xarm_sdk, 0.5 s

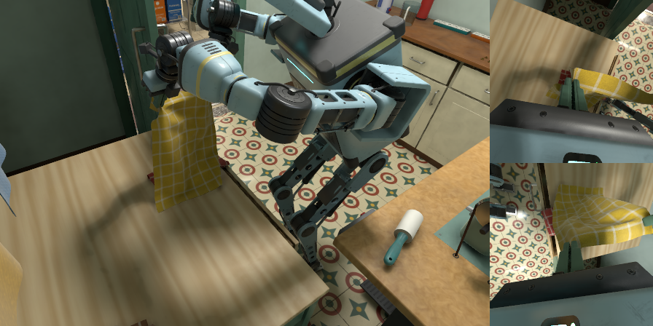R 426 -104 470, 30 14 -94, 86 38 33, 2. L 598 -28 473, 25 -38 -89, -92 -39 -9, 3. Base. Camera 670 791 974, -29 -68 -68, -93 36 4
right.set_servo_cartesian([425.6, -103.8, 469.8, 160.8, -0.7, 114.3])
right.set_gripper_position(16)
left.set_servo_cartesian([598.1, -28.2, 473.4, -174.5, -26.5, -69.4])
left.set_gripper_position(20)
base.move(0.0, 0.0, 0.0)

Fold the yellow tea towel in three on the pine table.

right.set_servo_cartesian([433.4, -120.2, 472.2, 160.7, 0.3, 114.1])
right.set_gripper_position(29)
left.set_servo_cartesian([605.8, -44.9, 475.5, -174.0, -27.7, -69.3])
left.set_gripper_position(44)
